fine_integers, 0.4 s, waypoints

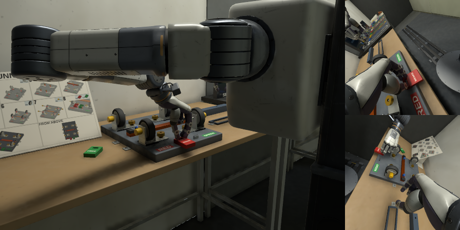R 396 -293 990, 1 0 -100, 45 89 1, 15, tips 15 26 124, 15 68 125, 6 44 75, -10 40 66, -21 39 59. L 352 17 881, 0 0 -100, 16 99 0, 10, tips 15 -34 125, 24 -59 126, 6 -60 125, -10 -40 66, -21 -39 60. Base. Camera -196 636 1164, 66 -70 -25, -73 -68 -2
39648,-29319,99016,7280,30477,77,1550,1517,2555,12405,1508,6814,12525,645,4394,7457,-950,4028,6557,-2132,3903,5931,35203,1707,88140,2513,31275,4,1042,1505,-3397,12502,2400,-5922,12567,617,-5956,12539,-1036,-3982,6593,-2144,-3896,5968,0,0,0

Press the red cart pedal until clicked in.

39649,-29316,99017,7280,30477,77,1513,1514,2565,12405,1470,6805,12531,635,4394,7414,-952,4028,6563,-2098,3914,5909,35116,1722,87141,2520,31359,38,1018,1501,-3393,12401,2402,-5915,12567,670,-5899,12537,-1045,-3983,6595,-2119,-3904,5972,1,5,1
